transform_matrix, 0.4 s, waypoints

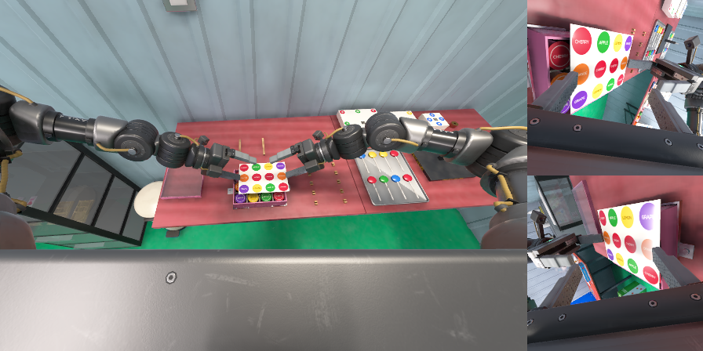R 430 -59 113, -5 84 -54, 3 -54 -84, 100. L 423 63 113, 6 -84 -55, 4 -54 84, 100. Base. Head 0 60. Camera 117 0 596, 50 0 -86, 0 -100 0
right matrix: 0.998 0.031 -0.047 0.430 0.056 -0.537 0.842 -0.059 0.001 -0.843 -0.538 0.113; gripper: 0.100
left matrix: 0.998 0.036 0.057 0.423 0.068 -0.544 -0.836 0.063 0.001 0.838 -0.545 0.113; gripper: 0.100
base: 0.000 0.000 0.000
head: -0.001 1.041

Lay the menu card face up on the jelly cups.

right matrix: 0.998 0.031 -0.049 0.409 0.058 -0.527 0.848 -0.044 0.000 -0.849 -0.528 0.113
left matrix: 0.998 0.037 0.055 0.401 0.067 -0.534 -0.843 0.076 -0.001 0.845 -0.535 0.113
